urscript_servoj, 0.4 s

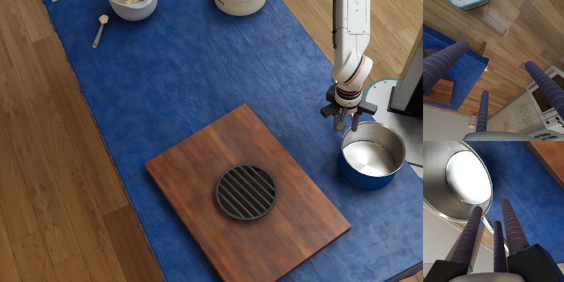R joints 159 31 6 109 132 62 -50, 553 -319 148, 2 10 -99, 74 -67 -5, 42. L joints 143 38 63 94 89 119 -172, 548 171 362, 1 0 -100, 0 100 0, 116. Torso joints 691. Camera 1387 -354 1431, -45 -21 -87, -33 94 -5
servoj([2.7765, 0.5343, 0.1042, 1.9090, 2.2956, 1.0892, -0.8781]) # right
rq_move(162) # right
servoj([2.4924, 0.6575, 1.1074, 1.6339, 1.5562, 2.0848, -3.0020]) # left
rq_move(0) # left
set_torso([0.691])

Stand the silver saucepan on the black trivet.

servoj([2.6918, 0.5393, 0.1195, 1.9059, 2.2852, 1.0055, -0.8201]) # right
